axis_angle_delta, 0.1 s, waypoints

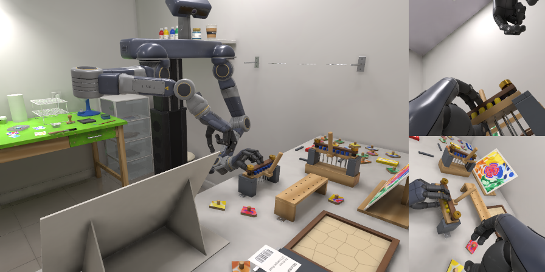R 429 -192 197, 0 0 -100, 77 64 0, 36, tips 15 21 124, 24 72 125, 6 72 125, -10 40 66, -21 39 60. L 459 -3 83, 98 -7 -19, -19 0 -98, 28, tips 15 -26 124, 24 -68 125, 6 -69 125, -10 -43 56, -22 -42 51. Base. Camera 1007 -827 509, -69 66 -29, 70 72 -1

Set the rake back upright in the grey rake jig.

right position: 0.1 0.0 0.0; gripper: 3.6; thumb: 0.0 0.0 0.0; index: 0.0 -0.1 0.0; middle: 0.0 0.1 0.0; ring: 0.0 0.0 0.0; little: 0.0 0.0 0.0
left position: 0.0 0.0 -0.2; rotation: 0.23 0.97 0.07 0.2; gripper: 1.3; thumb: 0.4 -3.1 -1.2; index: -0.2 1.6 -0.5; middle: 0.0 1.4 -0.5; ring: 0.0 0.0 0.0; little: 0.0 0.0 0.0
base: 0.0 0.0 0.0
